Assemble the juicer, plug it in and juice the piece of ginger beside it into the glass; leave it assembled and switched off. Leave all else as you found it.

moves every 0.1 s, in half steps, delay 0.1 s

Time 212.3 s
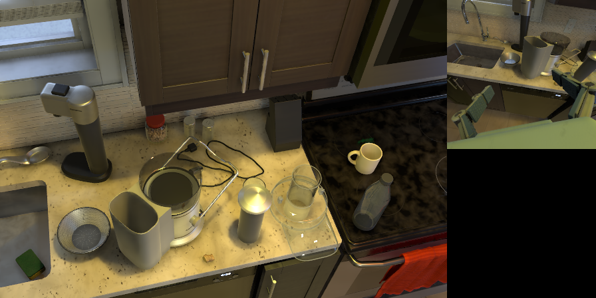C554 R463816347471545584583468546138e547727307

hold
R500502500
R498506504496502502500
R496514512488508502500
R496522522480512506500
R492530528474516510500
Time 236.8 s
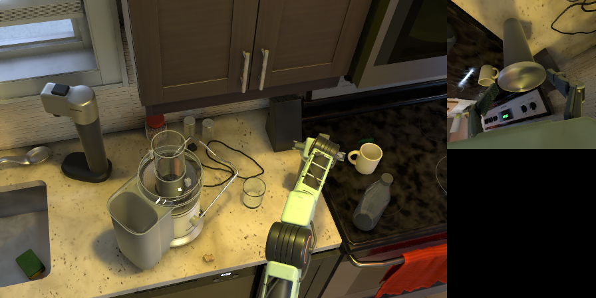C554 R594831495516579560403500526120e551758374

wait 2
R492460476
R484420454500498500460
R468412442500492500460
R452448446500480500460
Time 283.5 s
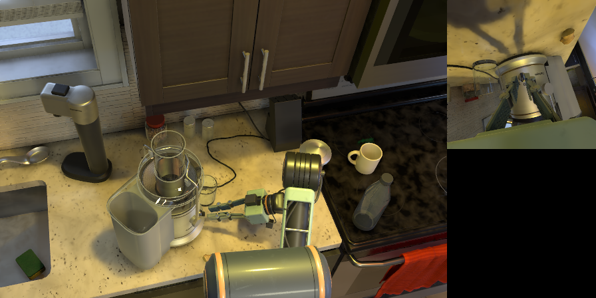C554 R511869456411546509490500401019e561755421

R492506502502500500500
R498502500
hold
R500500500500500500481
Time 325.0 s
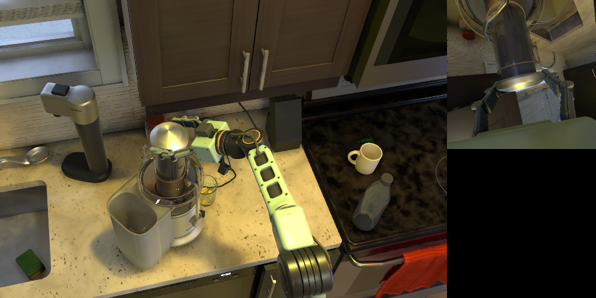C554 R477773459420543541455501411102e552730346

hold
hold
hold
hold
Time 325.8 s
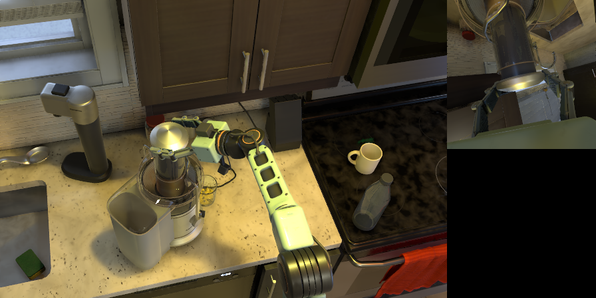C554 R477773459420543541455501411102e552730346

hold
hold
hold
hold
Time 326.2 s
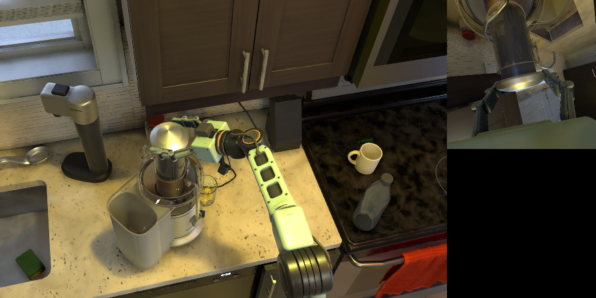C554 R477773459420543541455501411102e552730346

hold
hold
hold
hold
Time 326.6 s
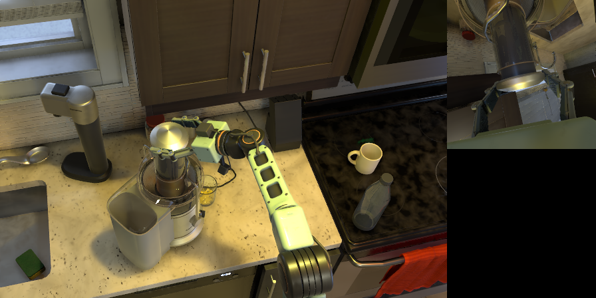C554 R477773459420543541455501411102e552730346

hold
hold
hold
hold
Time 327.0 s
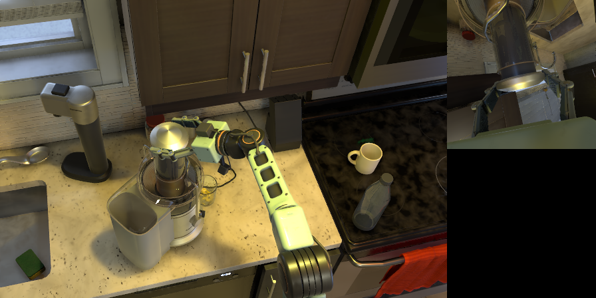C554 R477773459420543541455501411102e552730346

hold
hold
hold
hold
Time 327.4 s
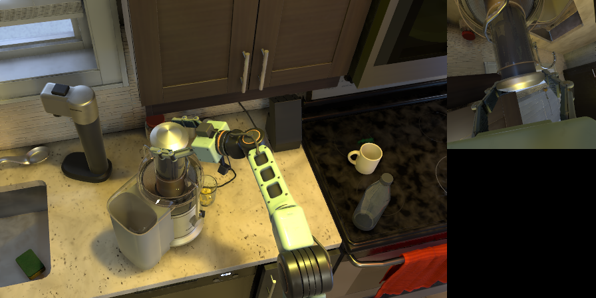C554 R477773459420543541455501411102e552730346

hold
R496524502
R496528502
R496530504
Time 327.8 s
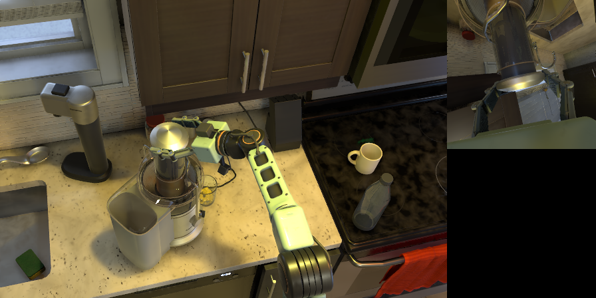C554 R477773459420543541455501411102e552730346

hold
hold
hold
hold
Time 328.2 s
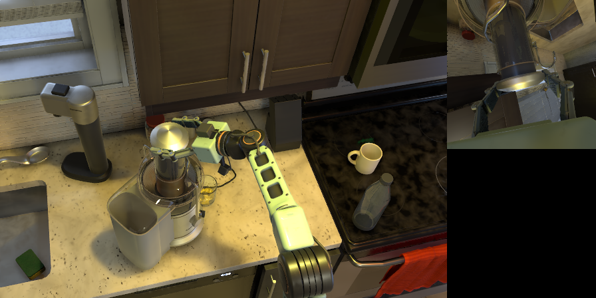C554 R477773459419542541455501411102e552730346

hold
hold
R494518504
R494508504498500496518
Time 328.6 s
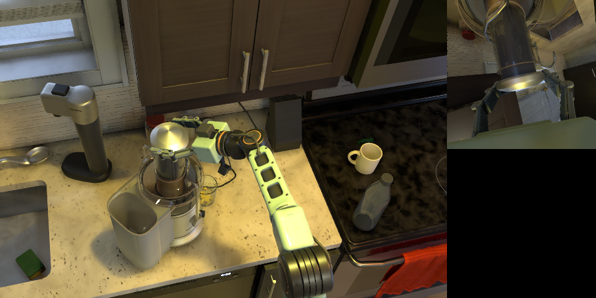C554 R477773459419543541455501411102e552730346

R494506504
hold
hold
hold
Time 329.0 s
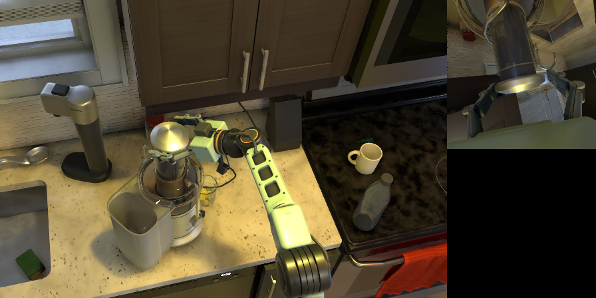C554 R476774460420544541455501411120e551730347

hold
R500500500
hold
hold
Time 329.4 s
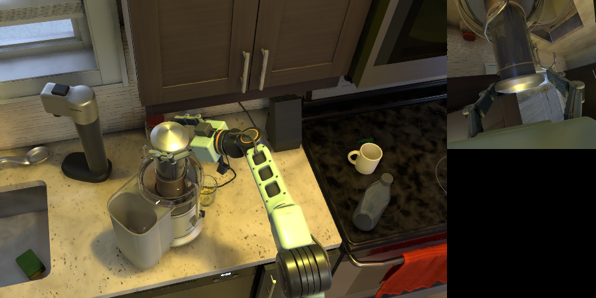C554 R476773460420544541455501411120e551730346

hold
hold
hold
hold
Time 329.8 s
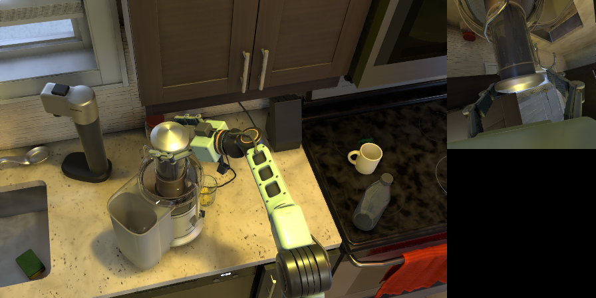C554 R476773460420544541455501411120e551730346

hold
hold
hold
hold
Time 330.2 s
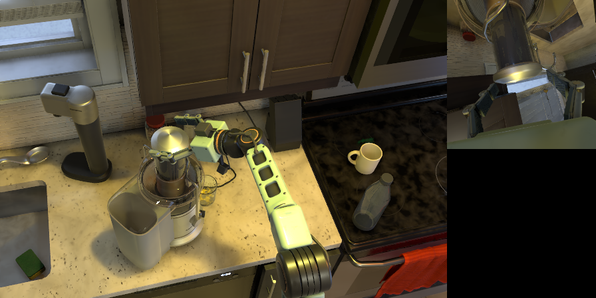C554 R476773460420544541455501411120e551730346

hold
hold
hold
hold
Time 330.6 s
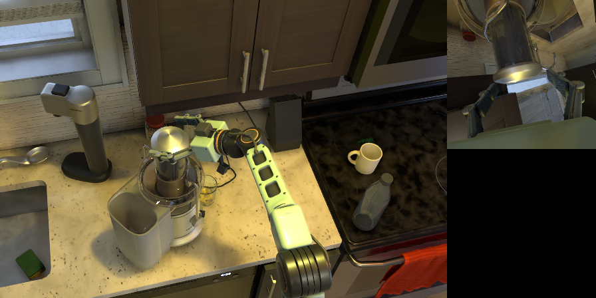C554 R476773460420544541455501411120e551730346

hold
hold
hold
hold
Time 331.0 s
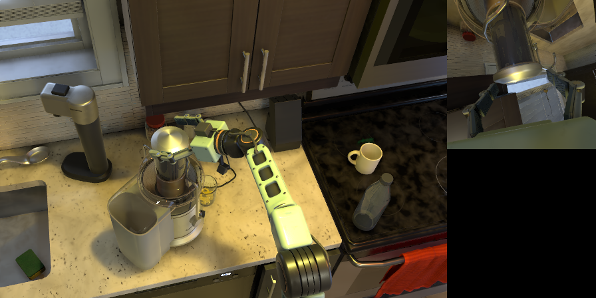C554 R476773460420544541455501411120e551730346

hold
hold
hold
hold
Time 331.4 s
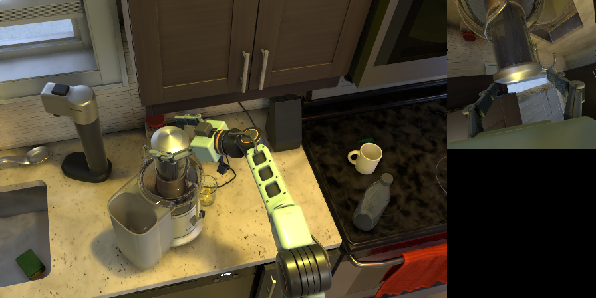C554 R476773460420544541455501411120e551730346

hold
hold
hold
hold
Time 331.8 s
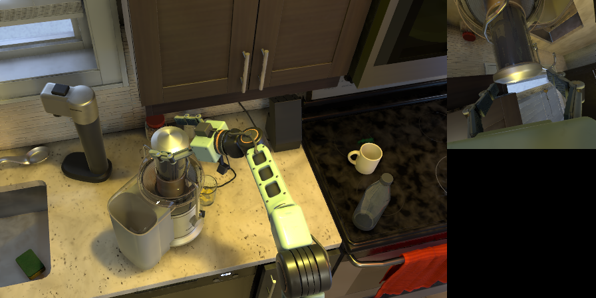C554 R476773460420544541455501411120e551730346

hold
hold
hold
hold
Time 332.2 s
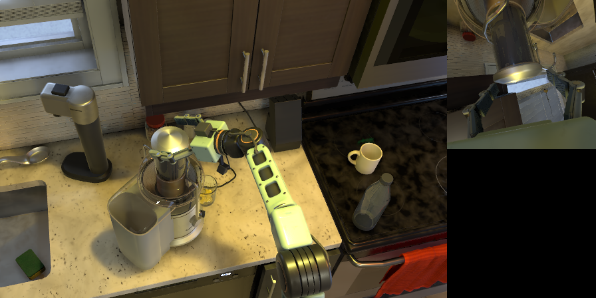C554 R476773460420544541455501411120e551730346

hold
hold
hold
hold
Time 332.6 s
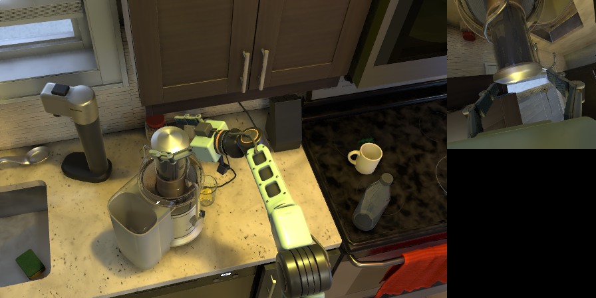C554 R476773460420544541455501411120e551730346

hold
hold
hold
hold
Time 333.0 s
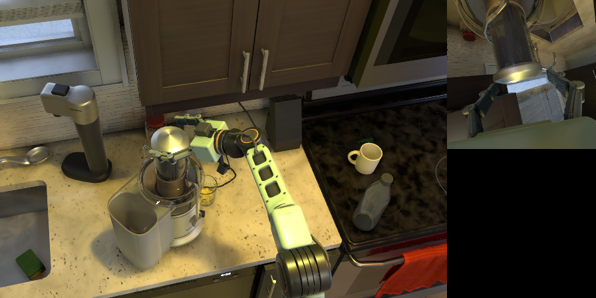C554 R476773460420544541455501411120e551730346

hold
hold
hold
hold
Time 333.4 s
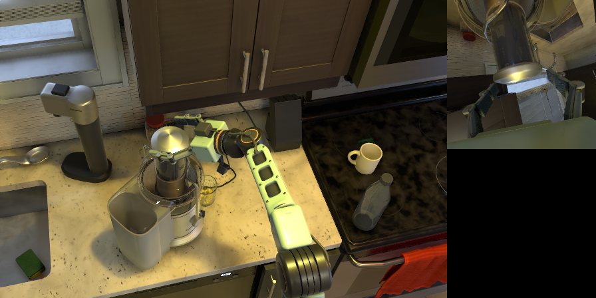C554 R476773460420544541455501411120e551730346

hold
hold
hold
hold
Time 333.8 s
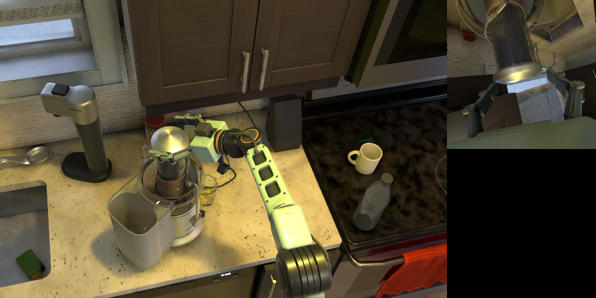C554 R476773460420544541455501411120e551730346

hold
hold
hold
hold
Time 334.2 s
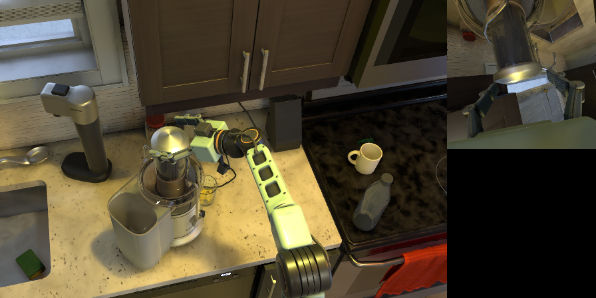C554 R476773460420544541455501411120e551730346

hold
hold
hold
hold
